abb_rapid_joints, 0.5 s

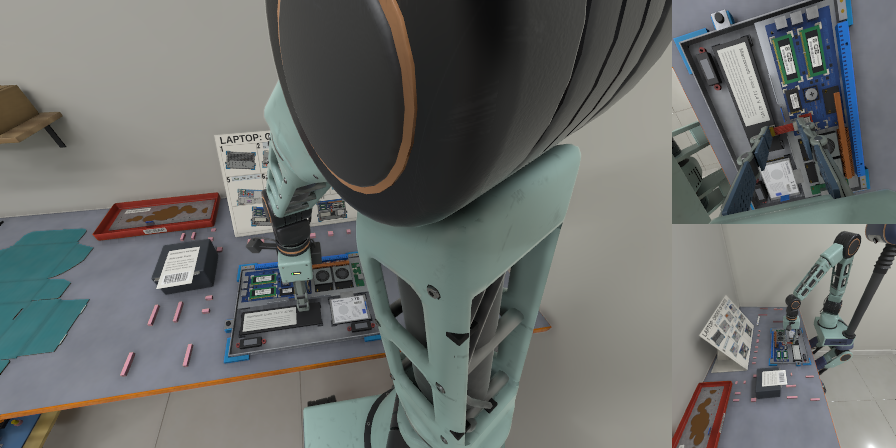R joints -60 11 -35 131 10 40 -72, 332 158 839, 0 0 -100, 100 0 0, 45. Torso joints 244. Base. Camera 1 123 1384, 71 -10 -69, -14 -99 0
MoveAbsJ [-60.2,11.2,-35.0,131.2,9.7,39.9,-71.8], vmax, fine, tool0;
g_MoveTo 44.7;
Set_torso [243.5];
Set_base [0.0,0.0,0.0];

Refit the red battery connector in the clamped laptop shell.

MoveAbsJ [-60.3,11.2,-35.0,131.2,9.7,40.0,-71.8], vmax, fine, tool0;
g_MoveTo 54.9;
Set_base [0.0,0.1,0.0];
